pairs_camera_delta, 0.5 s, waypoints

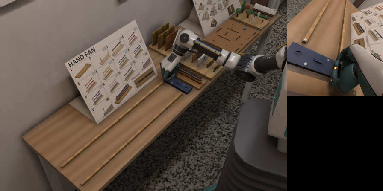R 130 -79 1581, -2 71 71, -77 44 -46, 2, tips 18 34 106, 19 57 108, 7 43 69, -10 40 61, -21 40 55. Base. Camera 1866, 0 -70 -72

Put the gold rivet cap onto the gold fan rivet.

position x=+4 y=-18 z=-23 grip=-2 thumb thumb_x=+1 thumb_y=+2 thumb_z=-2 index index_x=+0 index_y=-3 index_z=-2 middle middle_x=+0 middle_y=+1 middle_z=-4 ring ring_x=+0 ring_y=+1 ring_z=-3 little little_x=+0 little_y=+2 little_z=-3 | base forward=+0 left=+0 turn_left=+0.0
